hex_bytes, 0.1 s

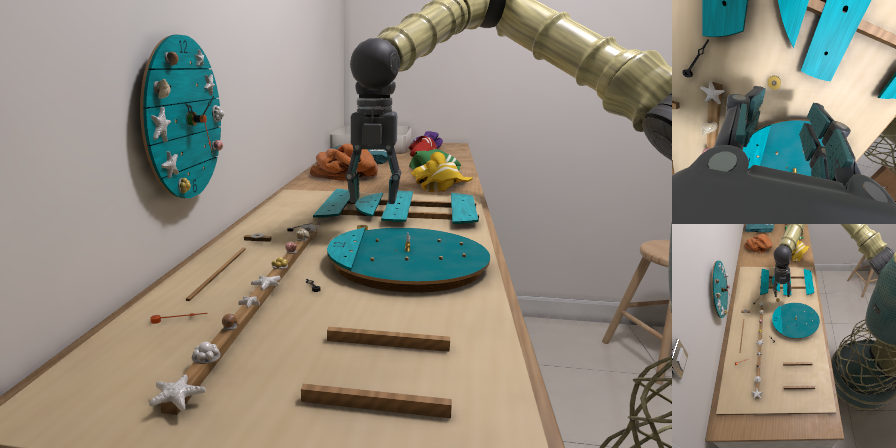R 69 224 976, 0 100 -2, 99 0 -17, 58. Base. Camera 317, 0 28 96, 100 1 0

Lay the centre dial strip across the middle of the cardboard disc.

92B83C80280080780E7AE800800800
